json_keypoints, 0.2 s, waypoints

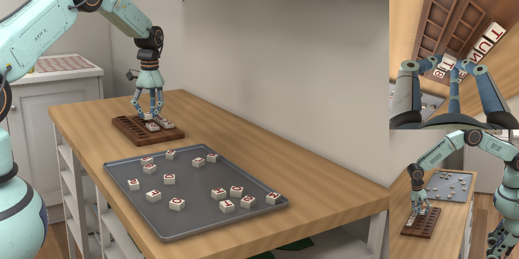R 514 353 948, -1 0 -100, 100 -1 -1, 20, tips 0 -34 147, 8 5 146, -9 6 147. Base. Camera 1 -952 1377, 43 84 -33, 89 -46 -1
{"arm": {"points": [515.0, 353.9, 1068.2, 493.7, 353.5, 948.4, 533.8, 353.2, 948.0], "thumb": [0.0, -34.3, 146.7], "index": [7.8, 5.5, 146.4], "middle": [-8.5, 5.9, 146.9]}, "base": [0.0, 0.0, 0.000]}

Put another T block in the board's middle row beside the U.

{"arm": {"points": [513.6, 356.2, 1064.2, 500.1, 356.1, 944.3, 525.6, 356.0, 944.1], "thumb": [0.0, -28.4, 145.1], "index": [5.6, 1.6, 144.6], "middle": [-5.9, 2.2, 145.6]}, "base": [-0.5, -0.4, 0.000]}
